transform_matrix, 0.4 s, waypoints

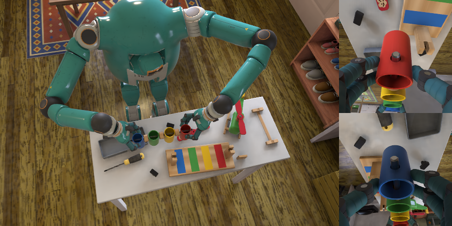R 466 -111 218, 2 47 -88, -100 5 1, 36, tips 0 -27 145, 12 26 146, -12 26 146. L 470 103 215, -2 -49 -87, 100 -3 -1, 38, tips 0 27 145, 12 -28 146, -12 -27 146. Base. Camera 853 -122 1238, -42 15 -90, 23 97 6
right matrix: -0.045 -0.999 0.015 0.466 -0.881 0.047 0.472 -0.111 -0.472 0.007 -0.882 0.218; gripper: 0.036; thumb: 0.000 -0.027 0.145; index: 0.012 0.026 0.146; middle: -0.012 0.026 0.146
left matrix: 0.017 1.000 -0.025 0.470 0.870 -0.027 -0.492 0.103 -0.492 -0.013 -0.870 0.215; gripper: 0.038; thumb: 0.000 0.027 0.145; index: 0.012 -0.028 0.146; middle: -0.012 -0.027 0.146
base: 0.000 0.000 0.000

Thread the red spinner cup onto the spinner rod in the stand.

right matrix: -0.059 -0.998 0.030 0.479 -0.880 0.067 0.470 -0.028 -0.471 0.002 -0.882 0.215; gripper: 0.021; thumb: 0.000 0.008 0.129; index: 0.012 0.001 0.139; middle: -0.012 -0.004 0.131
left matrix: 0.036 0.999 -0.033 0.487 0.870 -0.048 -0.492 0.187 -0.493 -0.011 -0.870 0.209; gripper: 0.023; thumb: 0.000 0.006 0.137; index: 0.012 -0.011 0.142; middle: -0.012 -0.011 0.142
